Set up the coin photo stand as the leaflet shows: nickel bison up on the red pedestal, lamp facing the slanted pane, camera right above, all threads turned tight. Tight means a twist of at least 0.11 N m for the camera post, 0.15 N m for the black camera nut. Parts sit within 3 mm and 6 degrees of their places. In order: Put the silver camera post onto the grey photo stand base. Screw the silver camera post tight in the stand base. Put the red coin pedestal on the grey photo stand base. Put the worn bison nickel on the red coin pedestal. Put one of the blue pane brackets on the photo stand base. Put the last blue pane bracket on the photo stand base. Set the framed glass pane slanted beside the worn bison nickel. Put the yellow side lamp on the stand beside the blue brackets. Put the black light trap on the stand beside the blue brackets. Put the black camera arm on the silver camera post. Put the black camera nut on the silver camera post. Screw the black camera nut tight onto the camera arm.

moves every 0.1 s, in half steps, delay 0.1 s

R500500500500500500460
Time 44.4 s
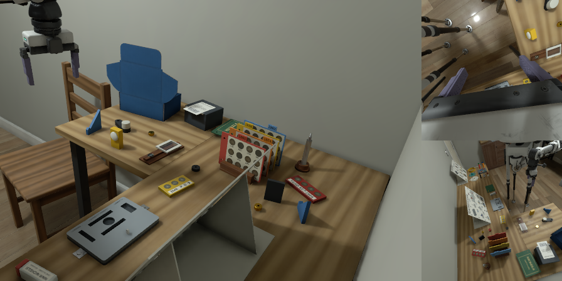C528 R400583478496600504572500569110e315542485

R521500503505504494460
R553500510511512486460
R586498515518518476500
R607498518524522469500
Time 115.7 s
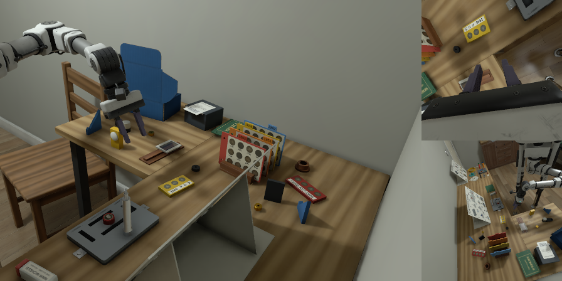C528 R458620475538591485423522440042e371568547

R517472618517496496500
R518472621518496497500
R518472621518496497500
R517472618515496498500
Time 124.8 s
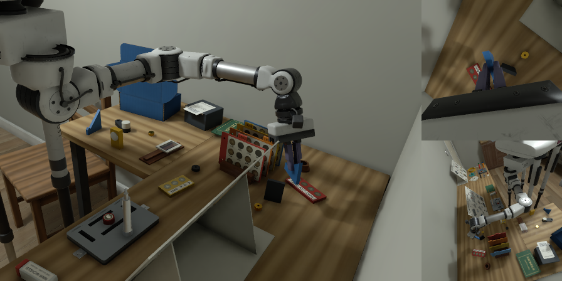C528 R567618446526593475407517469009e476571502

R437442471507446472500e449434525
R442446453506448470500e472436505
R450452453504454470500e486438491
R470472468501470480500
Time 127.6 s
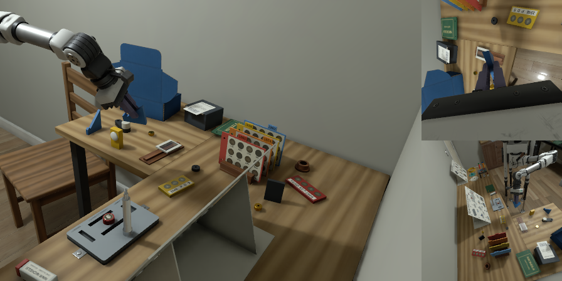C528 R452604478546582533487543411009e339552486

B478482524
B485488516
B492494509
hold
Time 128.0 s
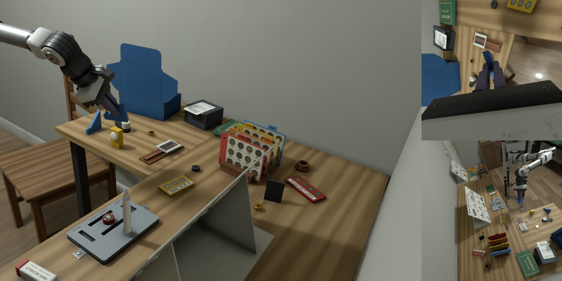C528 R442603478545582535492543410009e329552481

hold
hold
hold
hold
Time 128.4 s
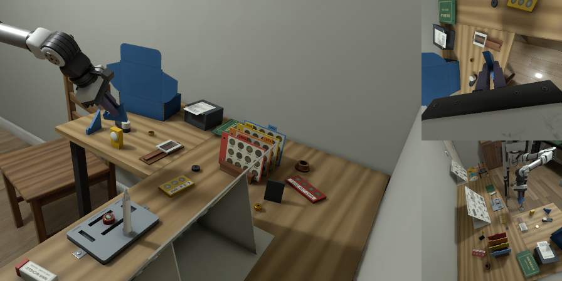C528 R442604479544582535492543410009e329552481

R509506465493486496500
R517514428484470494500
R524518400475466486500
R528520393467468480500
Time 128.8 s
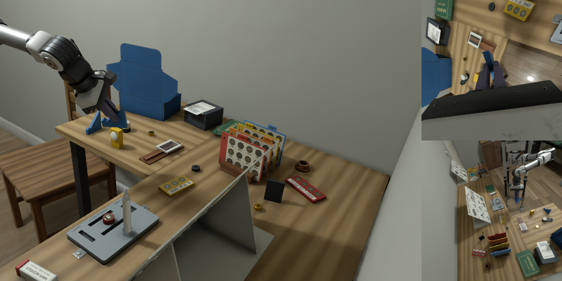C528 R445605469542583535506536407009e334552481

R529520391464468477500
R529518391464466480500
R527520391474458491500
R521522395482448503500
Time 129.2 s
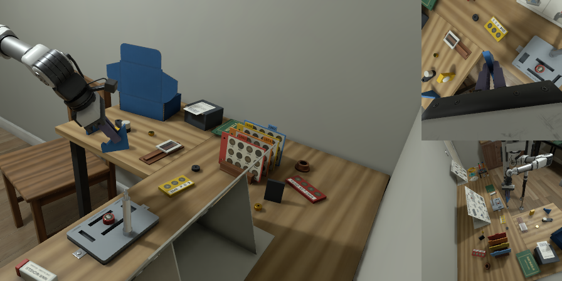C528 R451610444546585526537509407009e351558481

R520522396491442511500
R519522401494440513500
R519522403492446506500
R520522409490454497500
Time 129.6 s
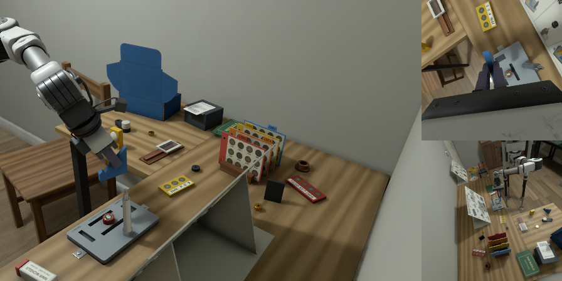C528 R456615422528589537570507429009e381556469

R515526426490466494500
R511528447493476496500
R506518474497486497500
R502506491
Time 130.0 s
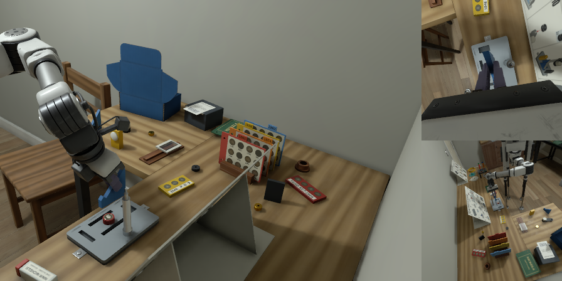C528 R458620411524590538583502444009e392559462

R500500500
hold
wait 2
R502500501
hold
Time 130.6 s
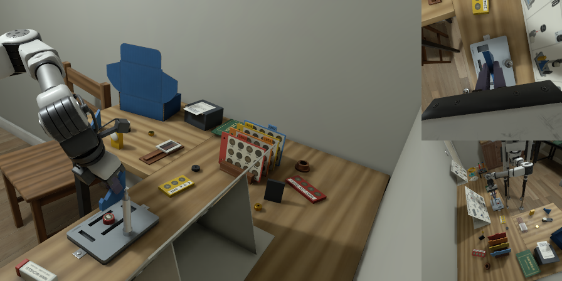C528 R458620411524590538583501444009e392559462

hold
hold
R495518503
R491536508
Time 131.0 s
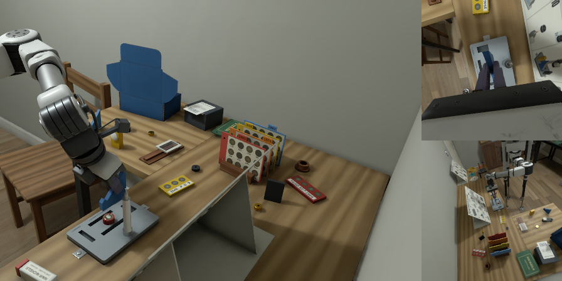C528 R459620411524589538583501444009e392559462

R492552506500498500500
R496556502
R498550499
R500540500
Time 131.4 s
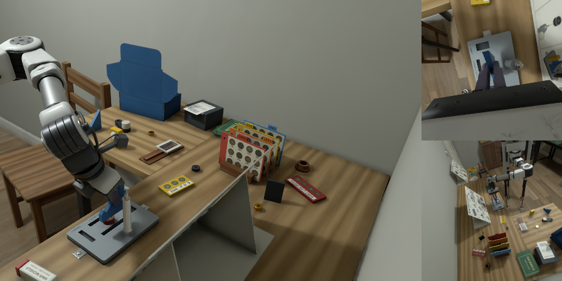C528 R457632412523589538583502445009e392565463

R500522500
R500508500
hold
hold
R499512504496500483500
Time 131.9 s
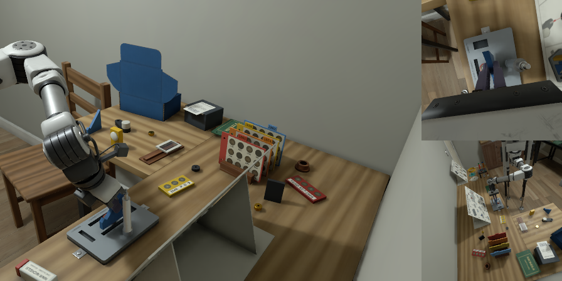C528 R457635412524589538583501445009e393567463

R498522509495500469500
R498522506495500475500
R499512502
R499508502502500501500
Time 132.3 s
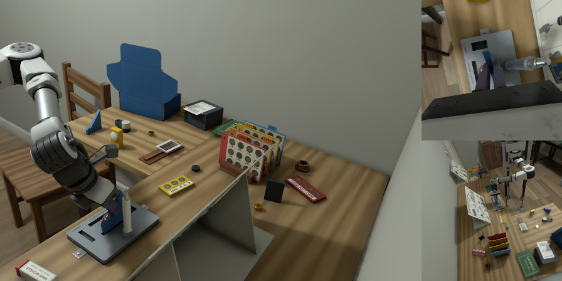C528 R457638413536586536583488445009e388569467

R497504503505500507500
R500506500511498515500
R505508494514498520500
R501508490510500516500
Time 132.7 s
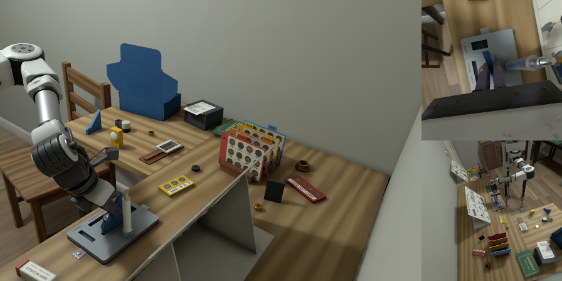C528 R457639413533586538583493445009e390569465

R496504492
R498508496493500505500
R502508501488500508500
R502510501
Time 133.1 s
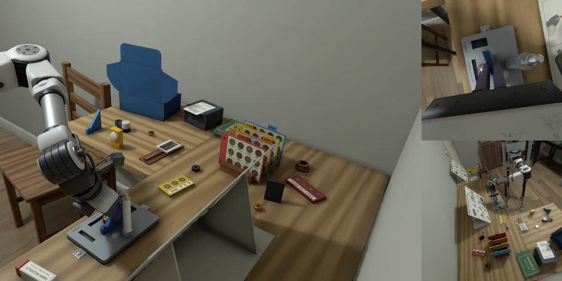C528 R457641412525588541584501445009e394570462

R502510501
R500508500499500502500
hold
hold
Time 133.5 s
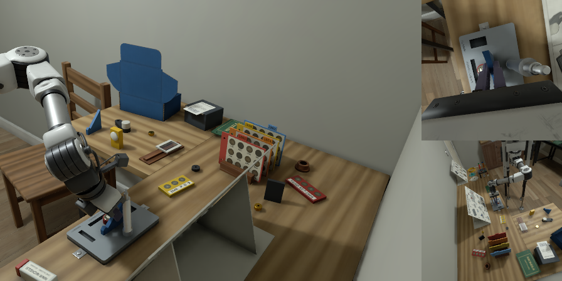C528 R457641412524589538584501445009e393570462

R500506500497500500512
hold
hold
R500506500499500502500
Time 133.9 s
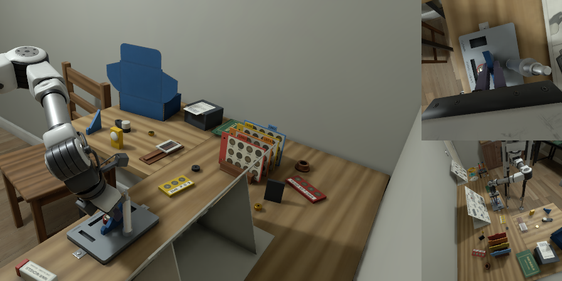C528 R457642412524589538584501445017e393570463

hold
hold
R492470488
R481440482498500499521
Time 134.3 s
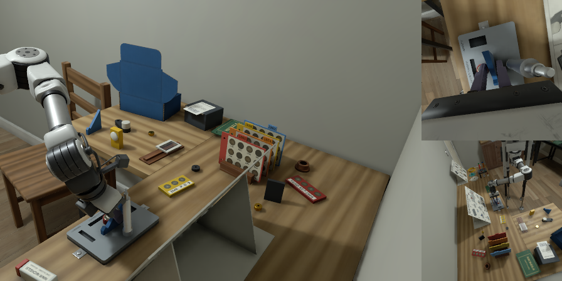C528 R457642412523590538584501445021e393571463

R469422500494504492500
R461426530487508484500
R456444565484512479500
R453466589485512477500
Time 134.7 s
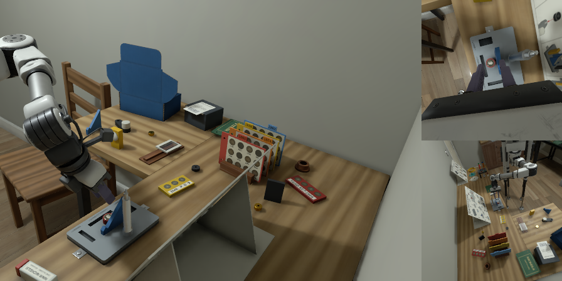C528 R449626416534589529580488441042e377564473

R453482605491506482500
R454488610499500489500
R454492610505496497500
R452494612509492502500
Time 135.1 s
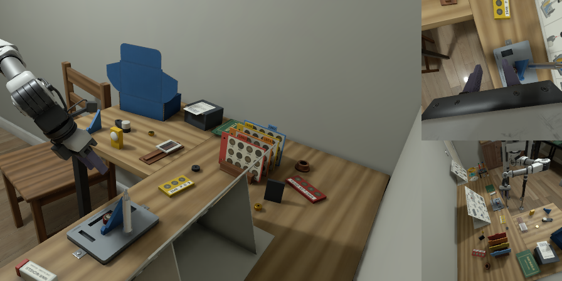C528 R439623439543587526578480440042e347565483

R452494612509492505500
R451494613509490505500
R451492613509490505500
R451492613509492505500
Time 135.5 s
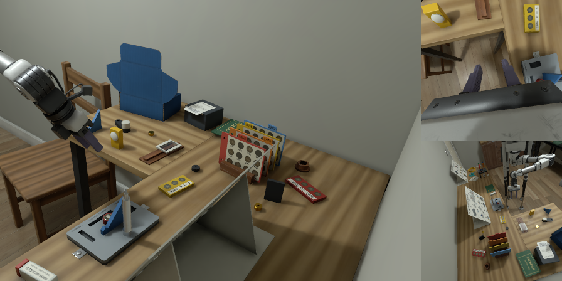C528 R430622459538586533581485444042e331564484

R451494613509492505500
R450494612509492505500e431486483
R452494612506490505500
R452492612506492505500
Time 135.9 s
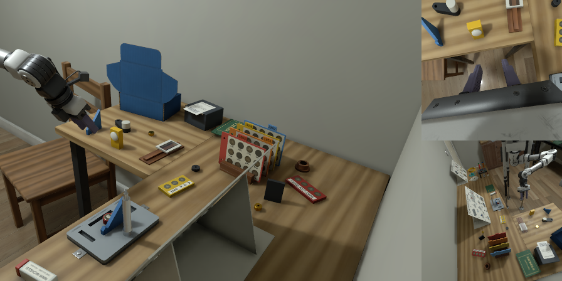C528 R418620486532585541585492449042e311562480

R451494610505492507500
R450494612502492510500
R451498610496490515500
R451502608491490516500
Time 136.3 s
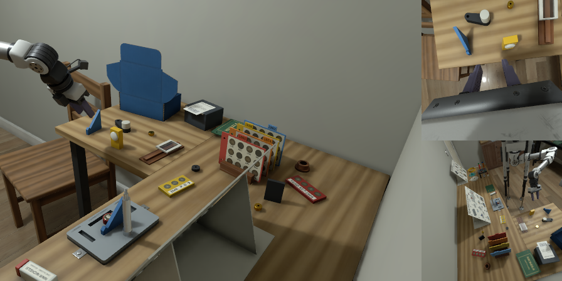C528 R409619506526587543588498453042e304561478

R457512603492494512500
R467522595496496505500
R486538572
R501546545
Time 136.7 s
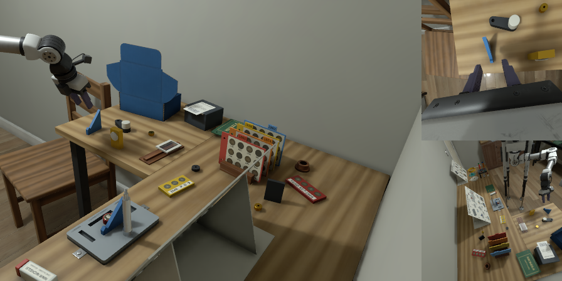C528 R400622527518590540590501457042e304563478

R507536519
hold
hold
hold
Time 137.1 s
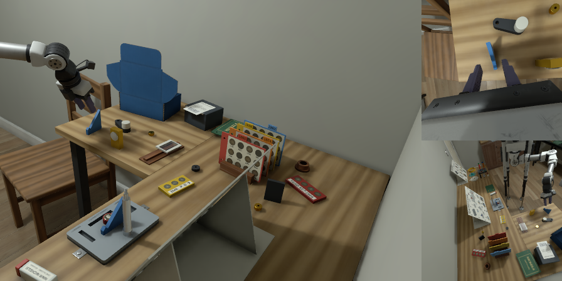C528 R401628531518590540590501457042e306567479

R505524510501498498480
R510548519
R513560524
R513556524
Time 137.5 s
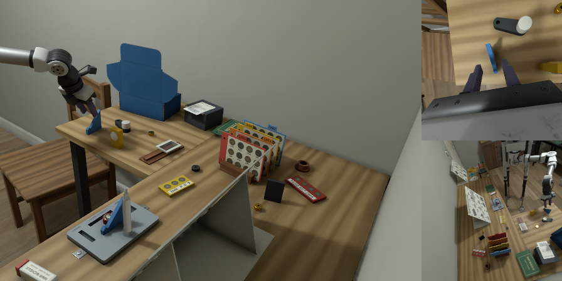C528 R402634534518590540591501458034e307569480

R510546519
R507534514
R505516507
hold
